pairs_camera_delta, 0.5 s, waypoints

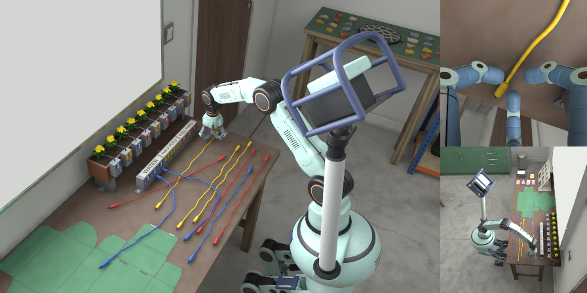R -34 -48 1899, -1 67 75, -88 -36 31, 27, tips 0 -21 133, 19 11 133, -19 10 133. Base. Camera 1228, 8 -75 -65

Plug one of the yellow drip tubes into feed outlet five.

position x=+2 y=-4 z=+12 rotation rx=-0.1 ry=+0.8 rz=+0.7 grip=+1 thumb thumb_x=+0 thumb_y=+0 thumb_z=+0 index index_x=+1 index_y=+0 index_z=+0 middle middle_x=+0 middle_y=+0 middle_z=+0 | base forward=+1 left=+0 turn_left=+0.0
